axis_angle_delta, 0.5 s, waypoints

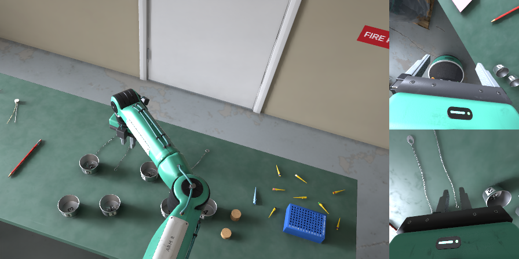R 709 -521 57, -2 1 -100, -79 -61 1, 25. L 665 7 192, 0 0 -100, 2 -100 0, 110. Camera -33 -263 1138, 51 -36 -78, -47 -88 10

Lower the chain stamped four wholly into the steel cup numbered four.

right position: 4.8 -3.6 -3.5; rotation: -0.08 -0.11 0.99 3.2
left position: 0.0 0.0 0.0; rotation: -0.45 0.79 -0.42 0.1
